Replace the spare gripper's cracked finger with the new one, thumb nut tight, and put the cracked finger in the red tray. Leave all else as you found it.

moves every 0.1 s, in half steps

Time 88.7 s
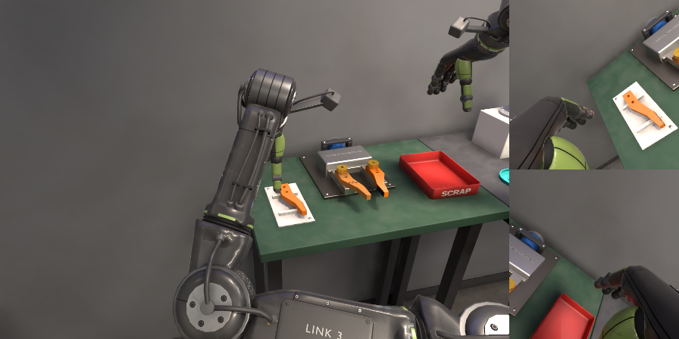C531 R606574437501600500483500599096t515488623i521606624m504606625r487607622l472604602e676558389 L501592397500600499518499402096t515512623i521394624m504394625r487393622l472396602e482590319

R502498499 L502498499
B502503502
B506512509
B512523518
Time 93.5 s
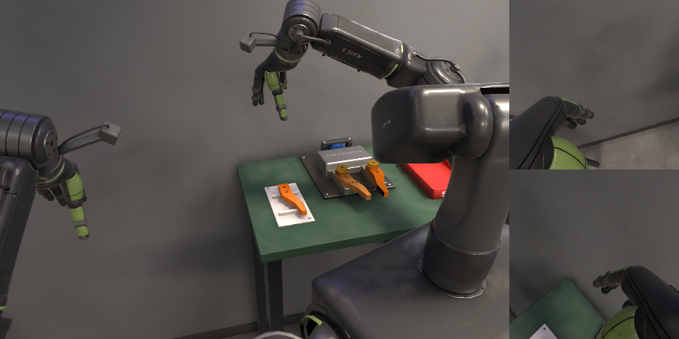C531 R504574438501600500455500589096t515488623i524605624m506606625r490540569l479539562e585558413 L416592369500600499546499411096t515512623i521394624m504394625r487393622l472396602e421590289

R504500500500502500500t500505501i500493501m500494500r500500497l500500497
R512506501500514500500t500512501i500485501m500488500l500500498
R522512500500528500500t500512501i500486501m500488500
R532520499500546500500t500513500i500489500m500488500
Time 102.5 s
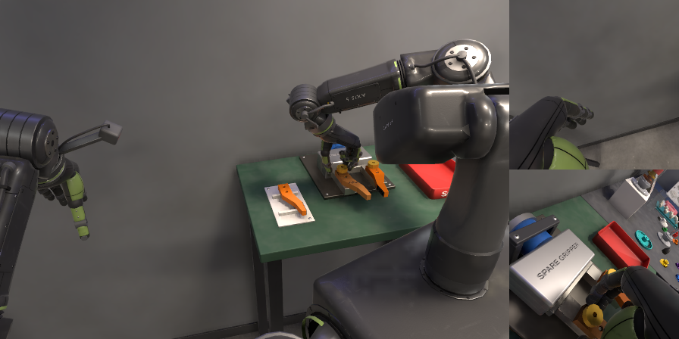C531 R546618441501600500594499533037t515523624i524573625m505577627r490541566l478539560e591550408 L417592369500600499546499411096t515512623i521394624m504394625r487393622l472396602e421590289

R514500543i500494500m501495499
R549500526i500499500m501493498
R545498492e542488494
R525498460m500500499
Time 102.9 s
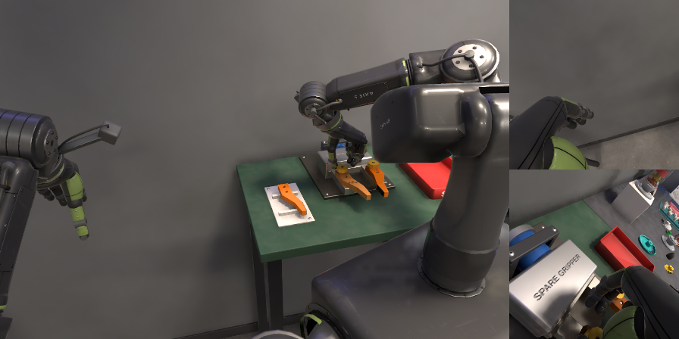C531 R552618444500600500594500534034t519522624i524570625m507570625r490541566l478539560e596550409 L416592369500600499546499411096t515512623i521394624m504394625r487393622l472396602e421590289

R519498448m500501500
R524498450t493503500
R496498460t492507500
R458498474t497504500
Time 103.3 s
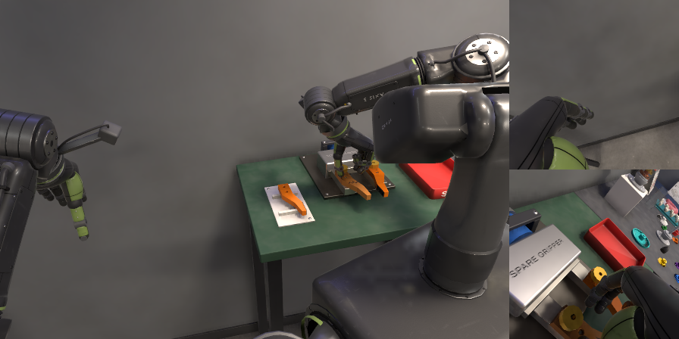C531 R552618434500600500594500534033t514523625i524571625m506571625r490541566l478539560e599548407 L417592369500600499546499411096t515512623i521394624m504394625r487393622l472396602e421590289

R454500506t500501500
R473500537
R481498552t501499500
R482500550i500492499e476512506
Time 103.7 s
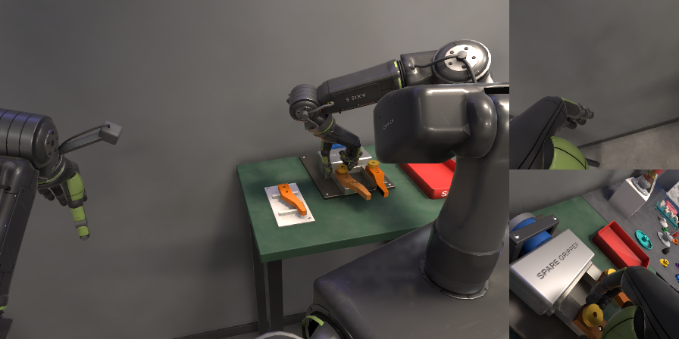C531 R546618441501600500594499533037t514523625i524573626m506577626r490541566l478539560e591550409 L417592369500600499546499411096t515512623i521394624m504394625r487393622l472396602e421590289

R514500543i500494499e508504503
R549500528i500499500m500492499e544500502
R547498492m500497500e544492496
R525498460m500499500
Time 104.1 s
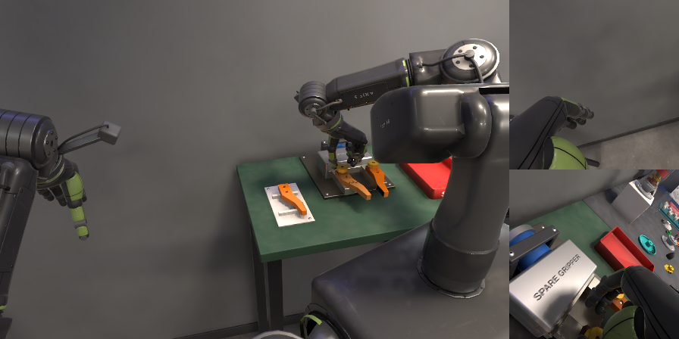C531 R552618444500600500594500534034t519521625i524570625m506570625r490541566l478539560e596550409 L416592369500600499546499411096t515512623i521394624m504394625r487393622l472396602e421590289

R519498448i500501500m500501500
R524498450t493503499
R496498460t493507499
R458498476t498504499
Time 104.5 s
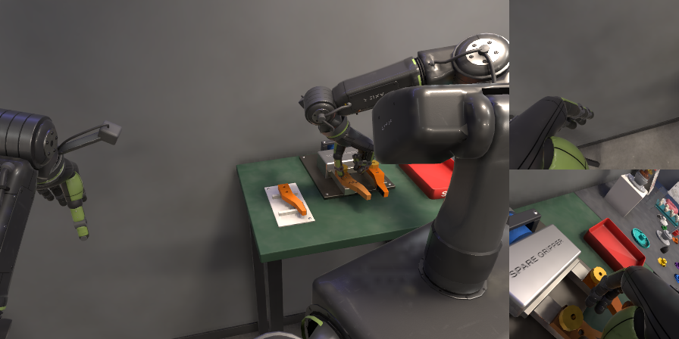C531 R552618434500600500594500534033t514523624i524571625m506571625r490541566l478539560e599547407 L417592369500600499546499411096t515512623i521394624m504394625r487393622l472396602e421590289

R454500506t500501500
R471500535t501500500
R480498550
R482500548i500491499
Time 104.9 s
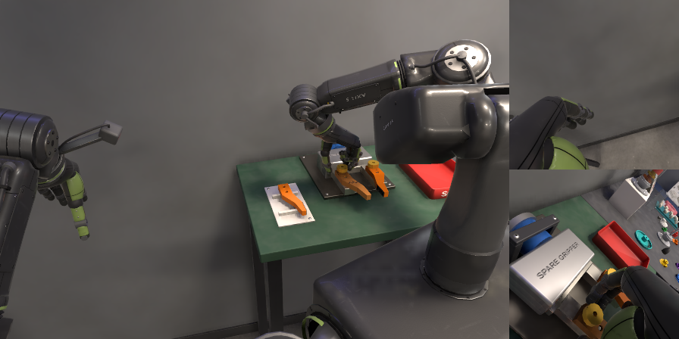C531 R546618441501600500594499533037t514523624i524573626m506577626r490541566l478539560e591550408 L417592369500600499546499411096t515512623i521394624m504394625r487393622l472396602e421590289

R499500530i500493499m501495499e496502502
R521500506i500499500m501492498
R529498483m500494499
R524500472
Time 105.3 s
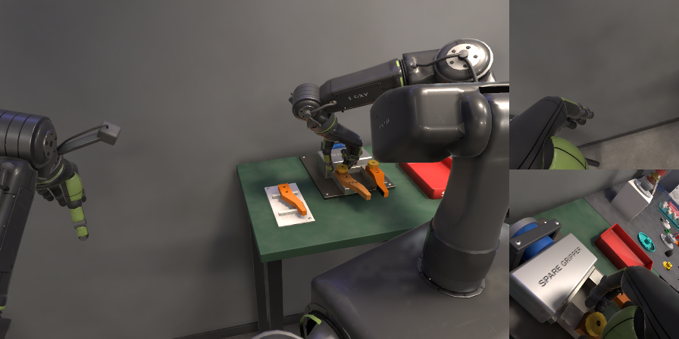C531 R549618441500600500594500534032t515523624i524570625m507570625r490541566l478539560e593550409 L416592369501600499546499411096t515512623i521394624m504394625r487393622l472396602e421590289

R512498481m499500500
Rm500501500
Rm500502500
R502500500
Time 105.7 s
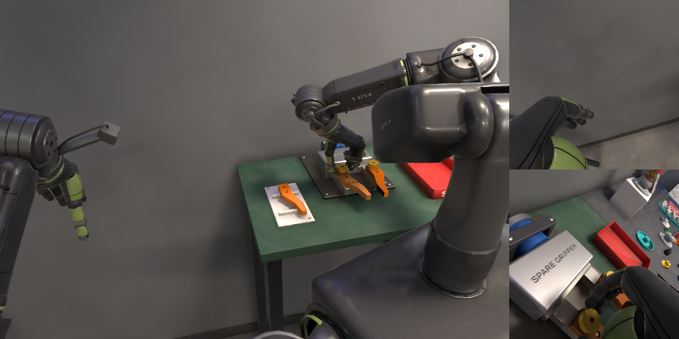C531 R549618440500600500594500534033t515523624i524571625m506571625r490541566l478539560e595549408 L416592369501600499546499411096t515512623i521394624m504394625r487393622l472396602e421590289

R502500502
R499498516
R499498530
R511498533
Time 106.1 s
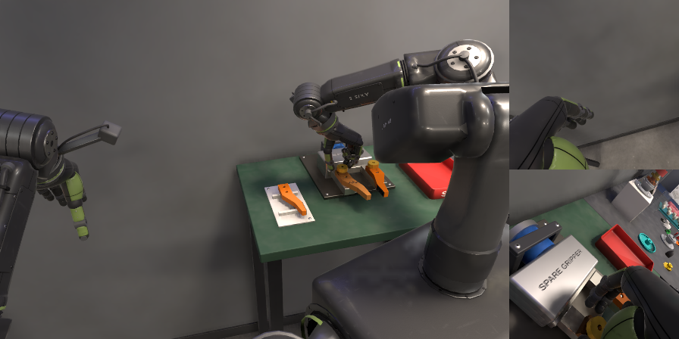C531 R549618444500600500594500534033t515523624i524571625m506571625r490541566l478539560e594550409 L416592369500600499546499411096t515512623i521394624m504394625r487393622l472396602e421590289

R524498522
R521498490
R514498459
R519498448
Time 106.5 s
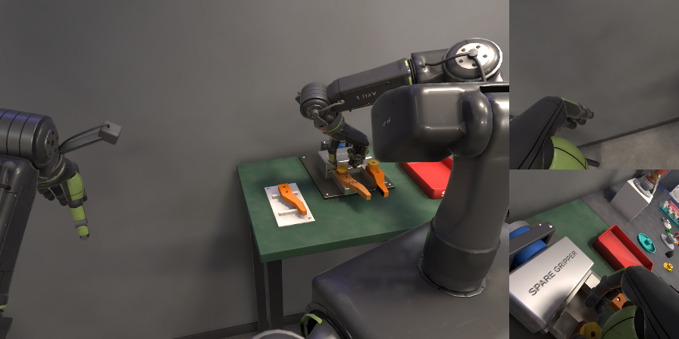C531 R552618443500600500594500534035t521521625i524571625m506571625r490541566l478539560e597550409 L416592370500600499546499411096t515512623i521394624m504394625r487393622l472396602e421590289

R526498450e525484486
R496498458t493506499e491488489
R458498474t497505499e453496496
R454500506t500501500e452506502
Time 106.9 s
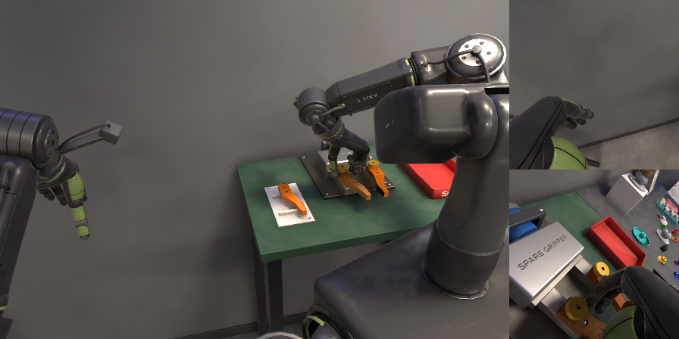C531 R549618434500600500594500534034t514523624i524572626m506571625r490541566l478539560e596547407 L416592369500600499546499411096t515512623i521394624m504394625r487393622l472396602e421590289

R473500537e469512509
R479500552e477516510
R482500550i500491499
R516500541m501494499
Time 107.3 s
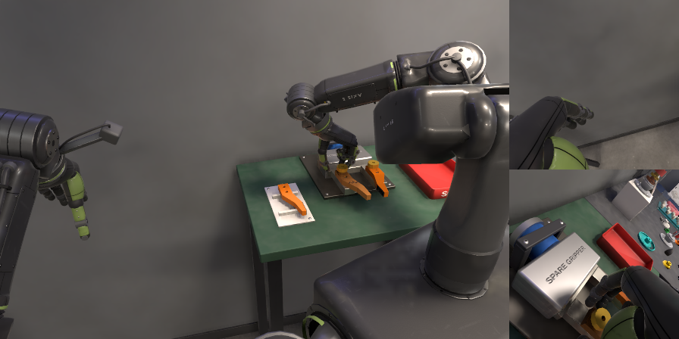C531 R545618443501600500594500533037t515523624i524571625m506578626r490541566l478539560e590550409 L417592369500600499546499411096t515512623i521394624m504394625r487393622l472396602e421590289

R549500528i500499500m500492499
R545498492i500501500m500497500
R525496460m500499500
R521496448m500501500
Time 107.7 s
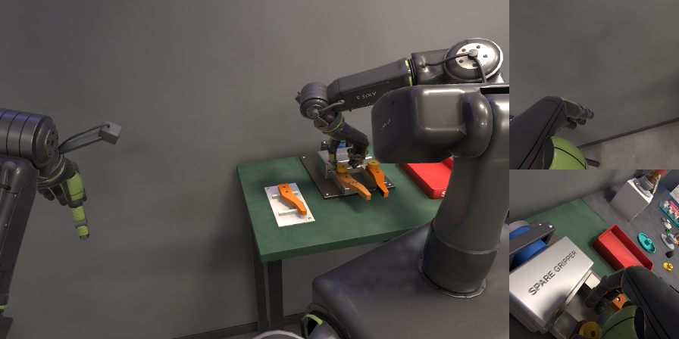C531 R552618441500600500594500534037t521519625i524571625m506570625r490541566l478539560e597550408 L416592369500600499546499411096t515512623i521394624m504394625r487393622l472396602e421590289

R526498450
R496500460t493506499e491488491
R456500476t497504499
R452498506t500501500
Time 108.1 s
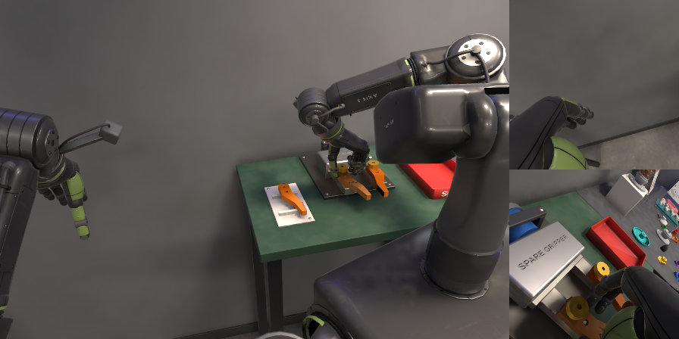C531 R550618434500600500594500534033t514523624i524571625m506571625r490541566l478539560e595547407 L417592369500600499546499411096t515512623i521394624m504394625r487393622l472396602e421590289

R473498535
R481498552
R485500552i501491499
R514500543i500493499m501494499
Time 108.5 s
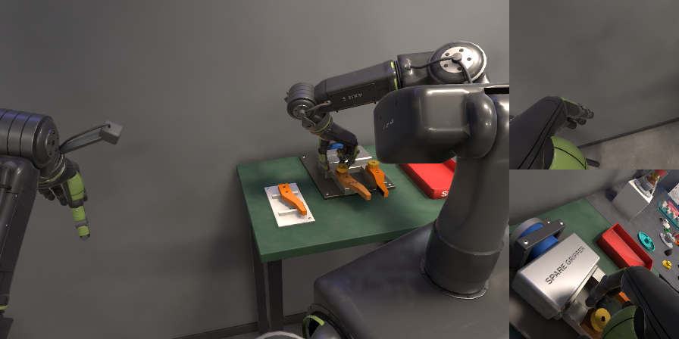C531 R546618444501600500594500534035t515523624i524571625m506575626r490541566l478539560e590551409 L416592369500600499546499411096t515512623i521394624m504394625r487393622l472396602e421590289

R549500526i500499500m501492499
R547498492m500498500
R525498460e523482488
R520496450i500501500
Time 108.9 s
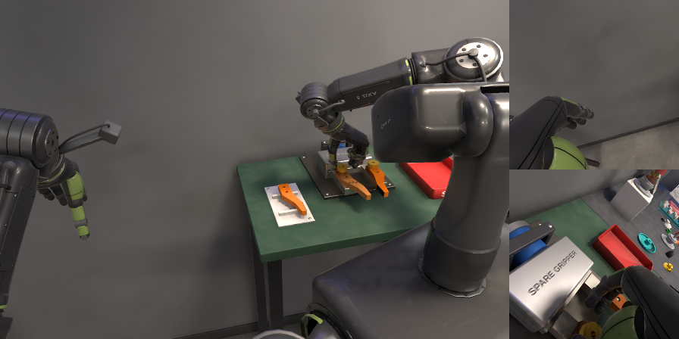C531 R552618443500600500594500534035t521521625i524570625m506570625r490541566l478539560e597549408 L416592369500600499546499411096t515512623i521394624m504394625r487393622l472396602e421590289

R524498450t493502499m500501500
R496498458t492507499
R458498474
R454500506t500501500
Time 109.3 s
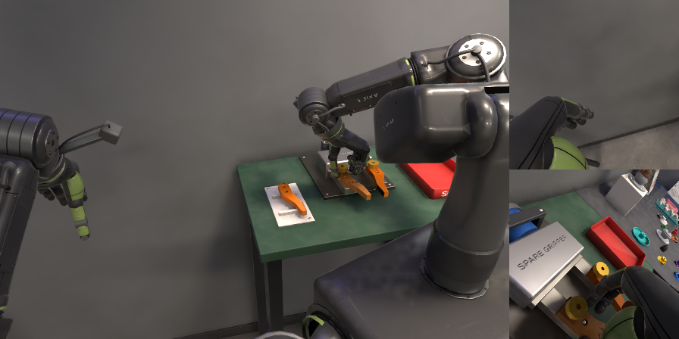C531 R549618434500600500594500534033t513523624i524572625m506571625r490541566l478539560e596547407 L416592369500600499546499411096t515512623i521394624m504394625r487393622l472396602e421590289

R473500537
R481498552t502499500
R482500550i501491499
R514500543i500494499m501495499e508506503
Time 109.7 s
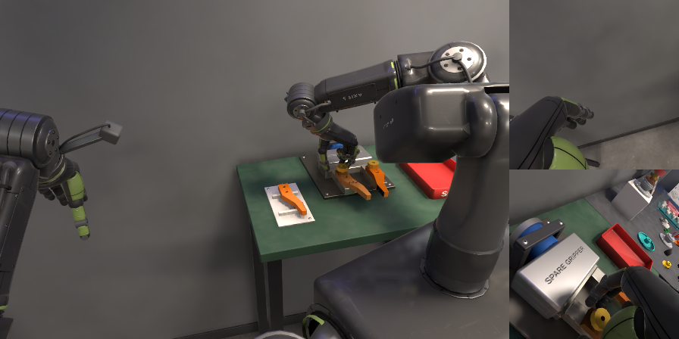C531 R546618443501600500594499533037t515523624i524571625m506577627r490541566l478539560e590551409 L417592369500600499546499411096t515512623i521394624m504394625r487393622l472396602e421590289

R549500528i500499500m500492498e542498500
R545496492m500497499e542490496
R525496460m500499500
R522498450i500501500m500501500
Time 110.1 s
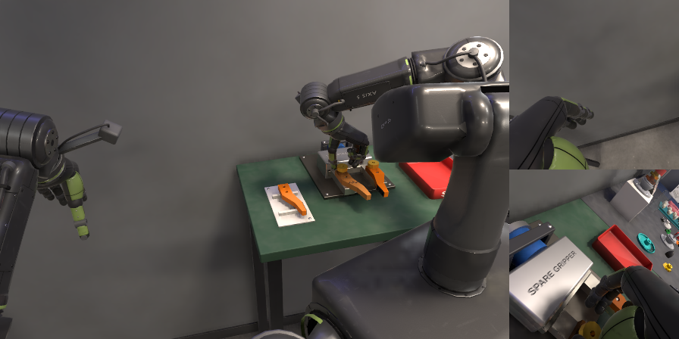C531 R552618441500600500594500534037t521518625i524570625m506570625r490541566l478539560e597549408 L416592369500600499546499411096t515512623i521394624m504394625r487393622l472396602e421590289

R524500452t493502499
R494500460t493507499m500501500
R458498474
R454498506t500501500
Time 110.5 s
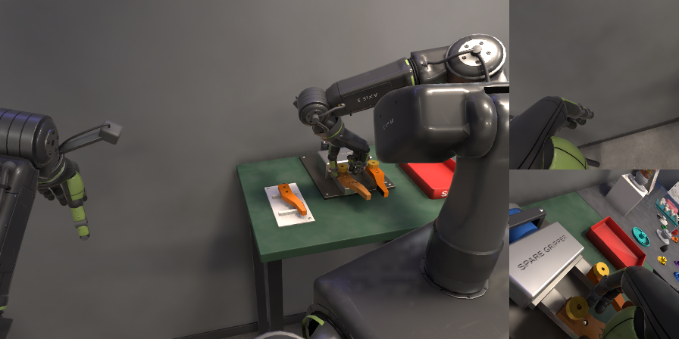C531 R550618434500600500594500534033t514523624i524571625m506571625r490541566l478539560e596548407 L417592369500600499546499411096t515512623i521394624m504394625r487393622l472396602e421590289

R473498535
R481498552
R480500548t501500500i500491499e474512504
R499500530i500494499m501494499e494502501
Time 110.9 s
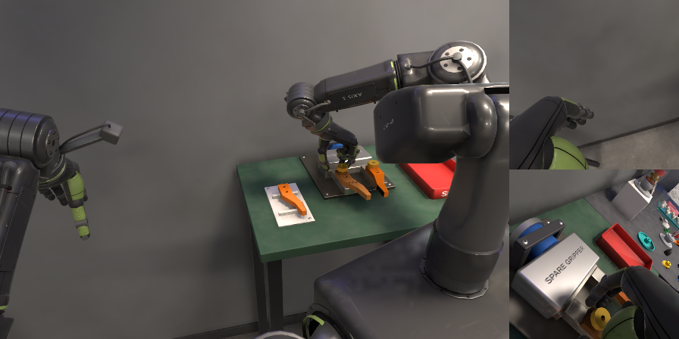C531 R545618443501600500594500533036t515523624i524571625m506577626r490541566l478539560e590550409 L416592369500600499546499411096t515512623i521394624m504394625r487393622l472396602e421590289

R521500506i500499500m501492499
R529498483m500493499
R524498472
R512498481m499500500
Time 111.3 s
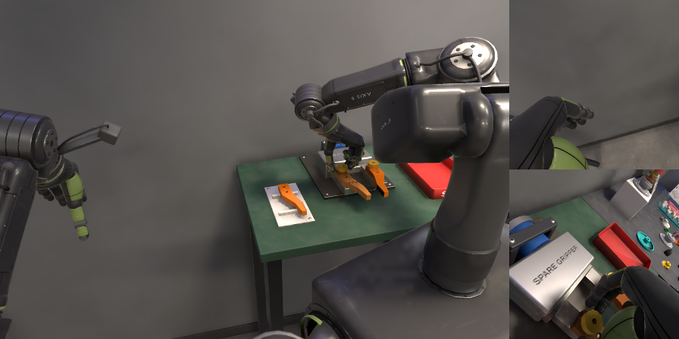C531 R549618440500600500594500534032t515523624i524570625m506569625r490541566l478539560e594549408 L416592369500600499546499411096t515512623i521394624m504394625r487393622l472396602e421590289

R505498493
Rm500502500
R502498500
Rt500504500i500496500m500495500
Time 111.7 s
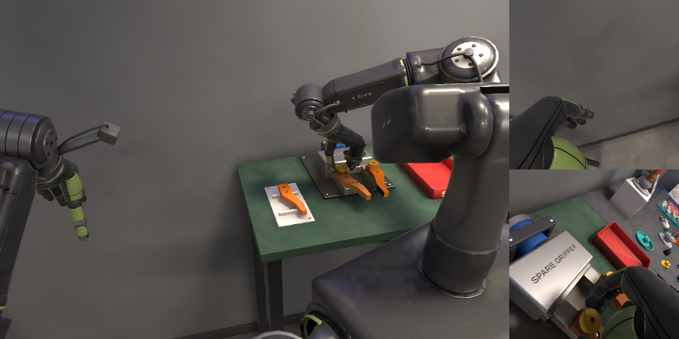C531 R549618440500600500594500534032t515523624i524570625m506570625r490541566l478539560e595549408 L416592369501600499546499411096t515512623i521394624m504394625r487393622l472396602e421590289

Rm500496500
Ri500496500m500496500
R502498500500498500500t500503500i500496500m500495500
R502498500500496500500t500503500i500496500
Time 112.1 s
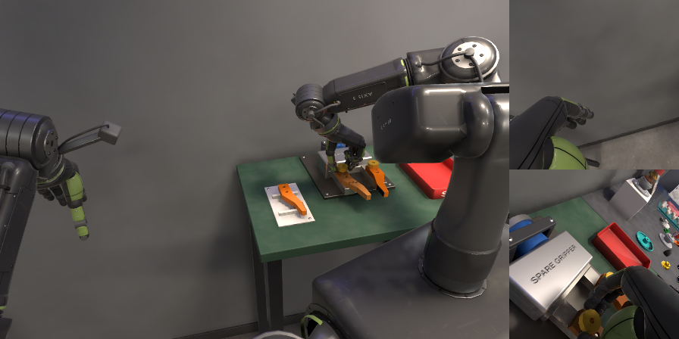C531 R549618440501600500594500535024t515527624i524566625m506566626r490541566l478539560e595549408 L416592369500600499546499411096t515512623i521394624m504394625r487393622l472396602e421590289

R502498498500494502500t500503500i500495500m500501500
R502500498500490502500t500503499i499499499m500498498
R502500500500480500500t501511497i499495498m500494497r500500498l501501498
R502498500500468500500t501517495i498492497m500490496r500500497
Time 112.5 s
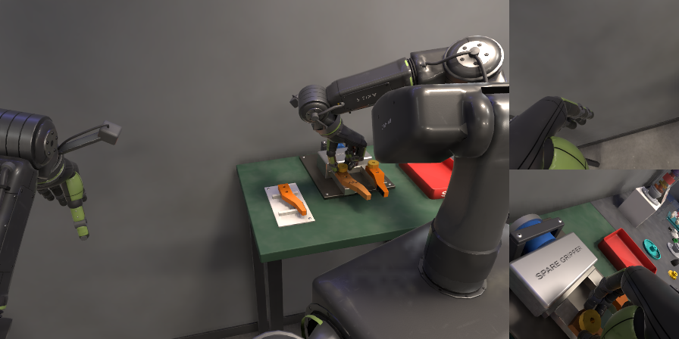C531 R549618440500600500589500546022t515528624i524565625m506565625r490541565l479539559e596549408 L416592369501600499546499411096t515512623i521394624m504394625r487393622l472396602e421590289

R504498500500448500500t501514496i499492498m500492498l501501497
R504498500500428502500t500511497i499494498m500494498r500500497e556496493
R504498500500412502500r500500497l500500498
R504498500502402500500l500500498
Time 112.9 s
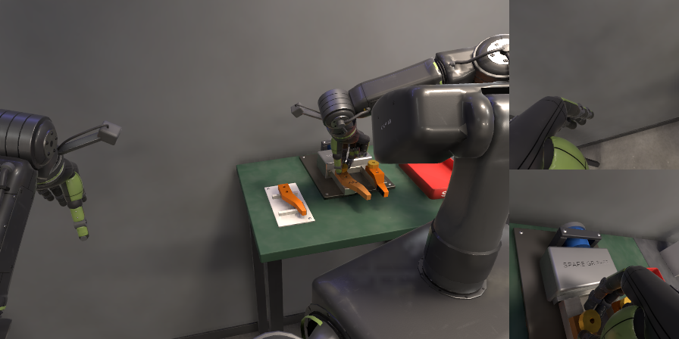C531 R550618440500600500549500587021t515528624i523565625m506564625r490541561l479540556e608549407 L416592369501600499546499411096t515512623i521394624m504394625r487393622l472396602e421590289

R504498500502398500500t500513497r500500497l500500498e600528495
R502500500500396502500t500515496i499493499m500494498l500501498
R502498500500396502500t501517495i499492498m500493497r500501497l500501498e602554493
R504498500500396502500t501518494m500492497r500501497l500501498
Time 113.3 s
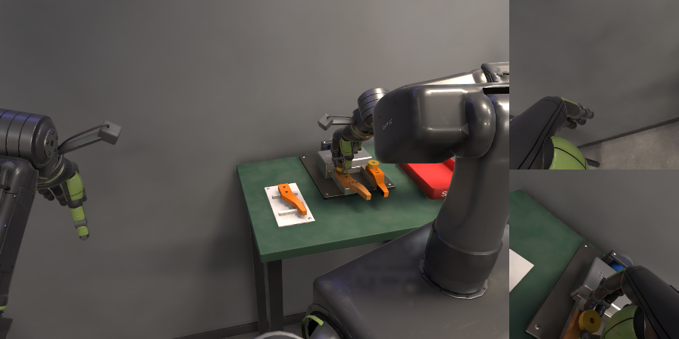C531 R550618440500600500473500596021t515529624i523565625m506564625r490541558l478541553e630557405 L416592369500600499546499411096t515512623i521394624m504394625r487393622l472396602e421590289

R504498500500402500500t501519494i499490497m500491497l500501498
R502500500500408500500r500501498l500501498
R502498500500420502500e536542497
R502496500500438502500
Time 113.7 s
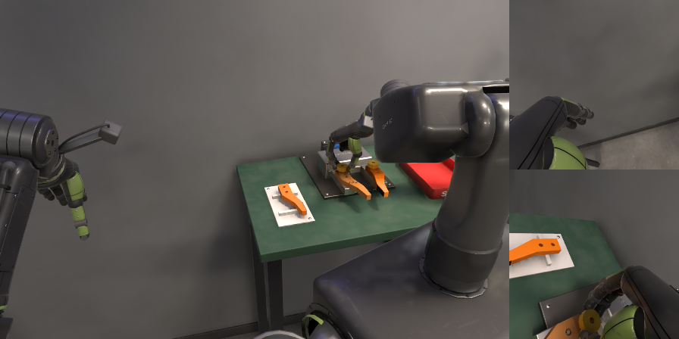C531 R550618440500600500421500561021t515529624i524565625m507564625r490542556l478542551e642569404 L416592369500600499546499411096t515512623i521394624m504394625r487393622l472396602e421590289

R502492498500462502500
R502492498500484500500
R502494498
hold
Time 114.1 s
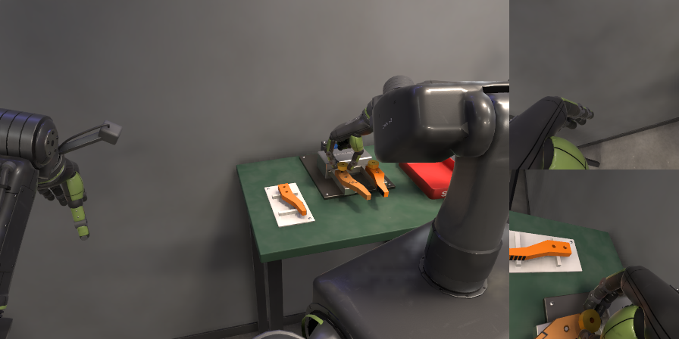C531 R550617440500600500414500551021t515529624i524565625m507564625r490542556l478542551e643571405 L416592369500600499546499411096t515512623i521394624m504394625r487393622l472396602e421590289

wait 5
R500496500
hold
R500498498
hold
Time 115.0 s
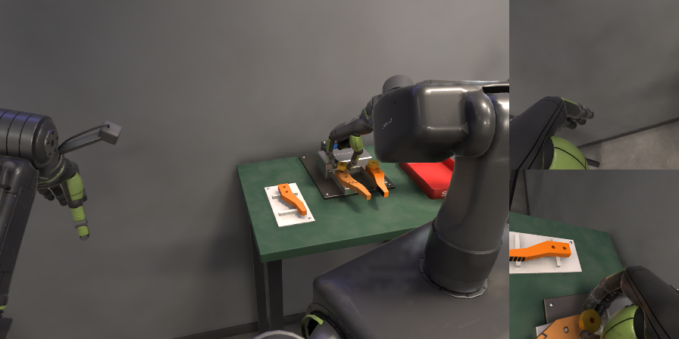C531 R550616440500600500414500552021t515529624i524565625m507564625r490542556l478542551e643571405 L416592369500600499546499411096t515512623i521394624m504394625r487393622l472396602e421590289

R502494500500502500500
R502484504500508500500
R501476510500522500500
R502484520500544500500
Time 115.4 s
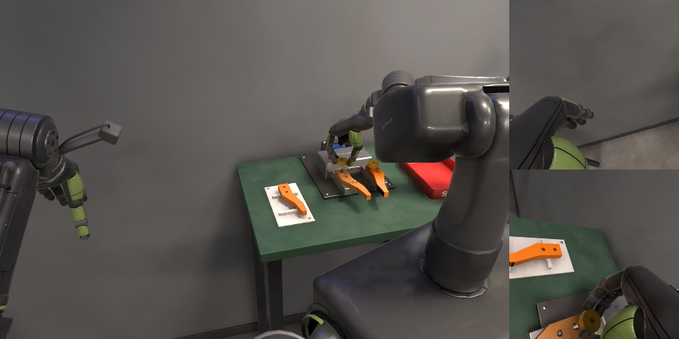C531 R550613442500600500421500562021t515529624i524565625m507564625r490542556l478542551e642569405 L416592369500600499546499411096t515512623i521394624m504394625r487393622l472396602e421590289

R502494528500562500500e476464498
R501498534500570500500e464458501
R501498536500572500500e455470512
R501498536500574500500e447476517
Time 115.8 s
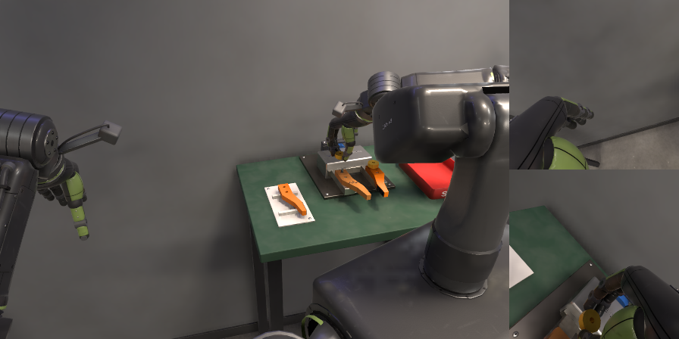C531 R550613449500600499463501593021t515529624i524565625m507564625r490542556l478542551e635562406 L416592369500600499546499411096t515512623i521394624m504394625r487393622l472396602e421590289

R501498536500576500500
R501498534500574498500
R501502532500568498500
R500512524502554500500
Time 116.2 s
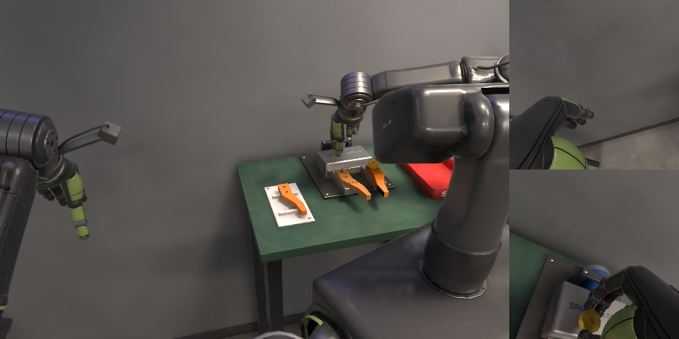C531 R550613456500600499510501599021t515529624i524565625m507564625r490542556l478542551e621557409 L416592369500600499546499411096t515512623i521394624m504394625r487393622l472396602e421590289

R501520516502536500500
R505522508500516500500
R504516502500504500500
R504508498
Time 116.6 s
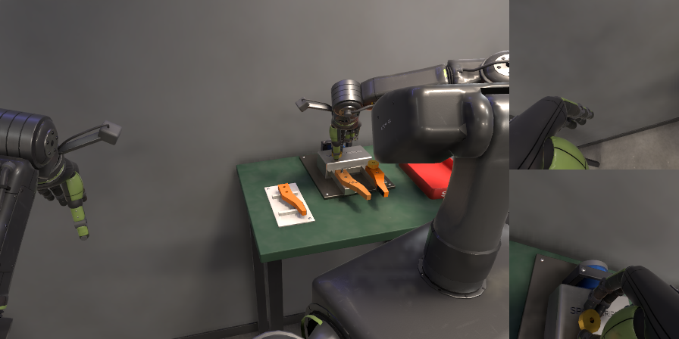C531 R550618459500600500527500596021t515529624i524565625m507564625r490542556l478542551e616557411 L416592369500600499546499411096t515512623i521394624m504394625r487393622l472396602e421590289

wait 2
Rt500516495i499491498m499491497r500501500
Rt500507498i500496499m499496499
Rt500499500i500501500m500501500r500499500
Rt500497500i500503500m501503500r500499500
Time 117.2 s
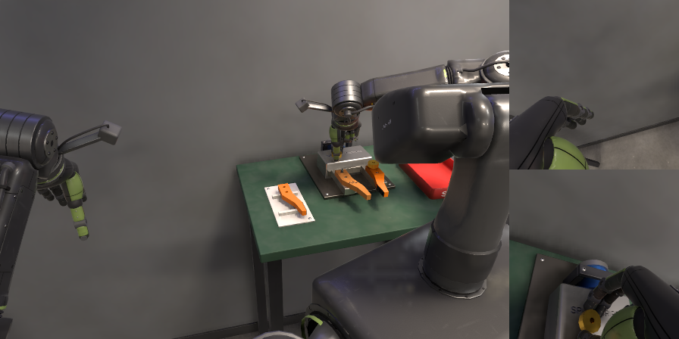C531 R550618459500600500526500596022t515528624i524565625m506565625r490543556l478542551e616557411 L416592369500600499546499411096t515512623i521394624m504394625r487393622l472396602e421590289

Rt500496500i500505500m501505500
Rt500493500i500508500m500509500r500499502l500499501
Rr500499506l501498505
Ri499506500m499507500r500499505l500498504
